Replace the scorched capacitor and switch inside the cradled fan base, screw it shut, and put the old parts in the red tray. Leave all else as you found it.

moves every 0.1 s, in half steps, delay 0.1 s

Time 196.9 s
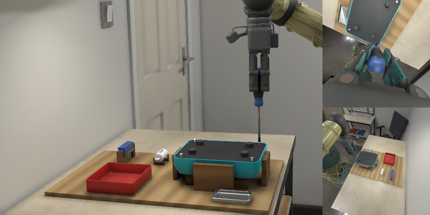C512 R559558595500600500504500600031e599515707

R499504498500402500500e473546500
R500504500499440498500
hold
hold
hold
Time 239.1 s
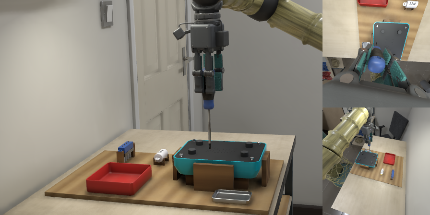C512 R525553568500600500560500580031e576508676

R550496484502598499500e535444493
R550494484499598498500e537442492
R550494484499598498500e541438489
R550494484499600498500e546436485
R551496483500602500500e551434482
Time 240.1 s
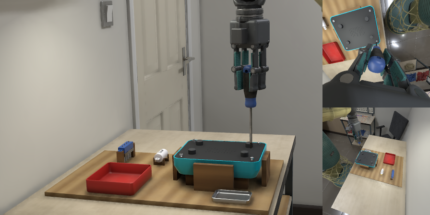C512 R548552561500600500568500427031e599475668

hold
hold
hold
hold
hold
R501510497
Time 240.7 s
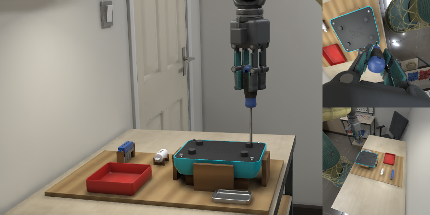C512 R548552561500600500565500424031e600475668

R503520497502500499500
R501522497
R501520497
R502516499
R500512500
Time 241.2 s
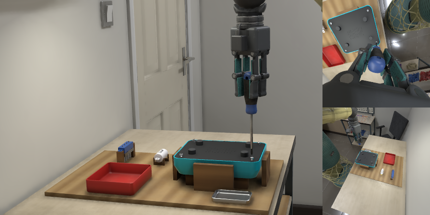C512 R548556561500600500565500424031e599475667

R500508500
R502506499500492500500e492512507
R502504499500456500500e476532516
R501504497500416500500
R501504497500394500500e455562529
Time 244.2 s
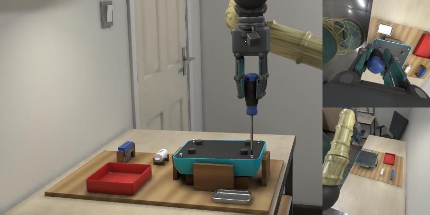C512 R549556561500600500406500533031e566530676

R511492528502604499500e540448533
R512496536502612499500e546450538
R508496539500612500500e551452540
R510496539500610500500e552452538
R512494538500612500500e553452535
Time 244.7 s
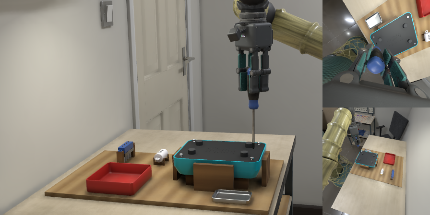C512 R551554568500600500455500589031e576518685

R512494536500610500500e555452533
R512496536499610498500e558452530
R512496538499612498500e559452527
R510494539502612499500e560452525
R510494539502612499500e561454520
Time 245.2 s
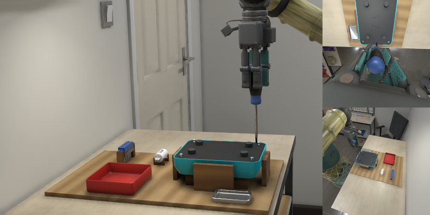C512 R554553580500600500563500577031e592505694

R512496538502612499500e561456520
R512496538502610499500e562456518
R512496536500612500500e563456513
R511494534500612500500e562458510
R509494527502612499500e556452499
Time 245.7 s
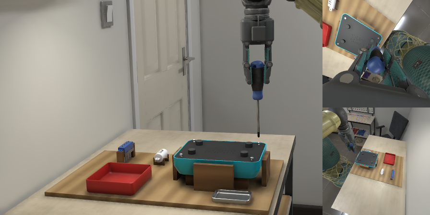C512 R558553590500600500599500483031e609493699

R506498517502602499500e547454489
R502498506500564500500e527472491
R498498501500522500500
hold
R500500500
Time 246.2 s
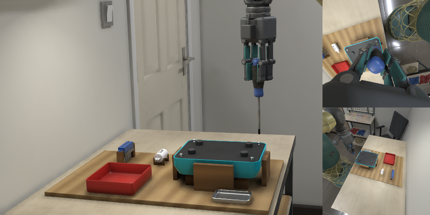C512 R559552594500600500564500423031e618485698

hold
hold
hold
R500510500
R501520502
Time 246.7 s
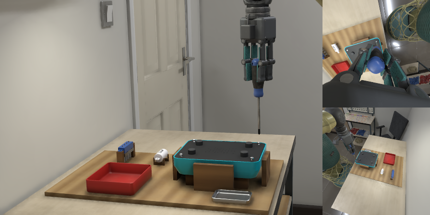C512 R559552595500600500564500423031e618485698

R501522504
R501520502
R502518499
R502514499
R500508500
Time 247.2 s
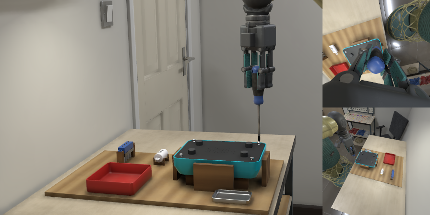C512 R559557595500600500564500423031e617486699

R500508500500494500500
R499510498500454500500e478530511
R499510498502410499500e464550520
R497510499499390498500e461558523
R500508500499386498500e463558522
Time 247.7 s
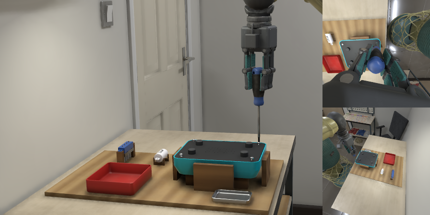C512 R559558595499600501586501449031e614491701

R501506497500386500500e464556518
R501506497500380500500
R501506497500382500500e464554514
R501506497500382500500
R501506497500386500500e467552509
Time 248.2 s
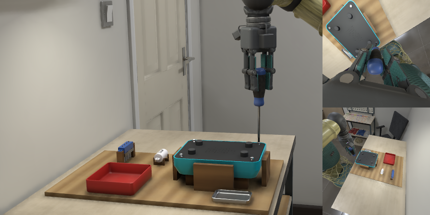C512 R559558595500600500588500547029e606504705

R501506497500388500500
R499504498500386500500e468552506
R501504497500384500500
R501504497501384502500e470552503
R502504499500386500500
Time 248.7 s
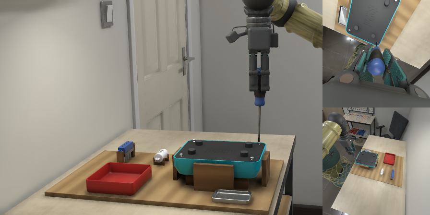C512 R559558595500600500506500600031e598516707

R500504500500410500500e477542501
R501504497500442500500
hold
hold
hold
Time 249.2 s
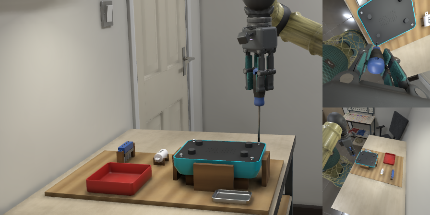C512 R560558595500600501451499587030e594524707

R500504500497538499500e509490503
R498504501497582499500
R499504498500604500500e525460500
R501504496502608499500
R499504496501608497500e523456495
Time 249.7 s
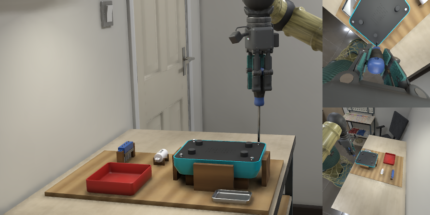C512 R560558595500600500498500600030e597518707

R499504498499610498500
R499504498500608500500e523458493
R497504499502608499500
R497504499501610497500e525454488
R498504501501612497500
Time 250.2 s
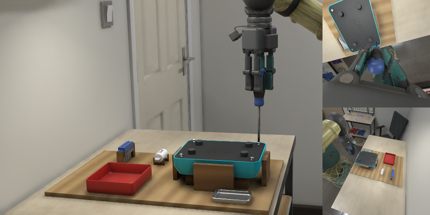C512 R559558594499600500583501556030e604505705

R499504503501612497500e529452484
R499504503501614497500
R500504500501614497500e529450480
R500504500501614497500
R501504502501612497500e532448475
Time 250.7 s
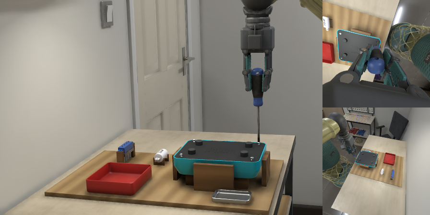C512 R559558594499600500589501455030e613492701

R501504502499612498500
R501504502499612498500e536446469
R503504501499616498500e536444463
R503504501501618497500e541440457
R503504501501618497500e543438450
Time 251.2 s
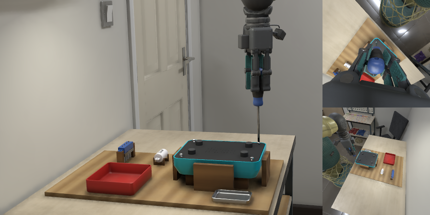C512 R559558595499600499505500400030e623477694

R501504502501620497500e544436442
R501504502502618499500e546434435
R503504501502616499500e546436428
R502504499502580499500
R500504500502532499500
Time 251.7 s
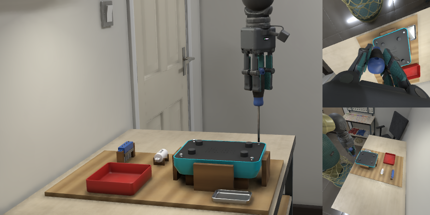C512 R559559595500600499413499450030e636461679

hold
hold
hold
R499504498502492499500
R497504497502454499500e475526527
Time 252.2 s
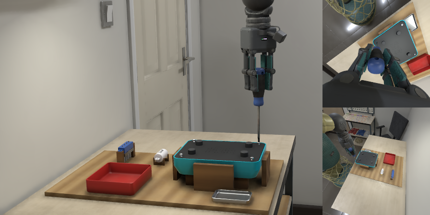C512 R559559595500600499407499463030e638458676

R497504497500412500500
R497504499500390500500e449562565
R497504497498386501500
R499504496497386499500e450564554
R498504494499386498500e451566549
